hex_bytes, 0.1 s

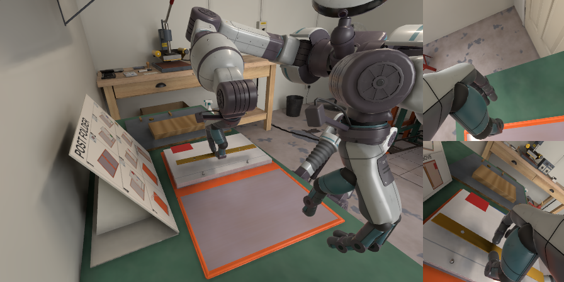R 2 378 635, 1 100 0, -30 1 95, 7, tips 25 38 134, 28 75 136, 9 55 79. L 191 325 285, -32 90 30, -55 -44 71, 41, tips 22 -28 153, 30 -88 154, 6 -89 154. Base. Camera 434, -2 46 89, 100 5 0

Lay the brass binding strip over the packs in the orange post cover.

7D8781835800800800FFF800800800800800800800800800800800800800800800A8E800800800800800800800800800800800800
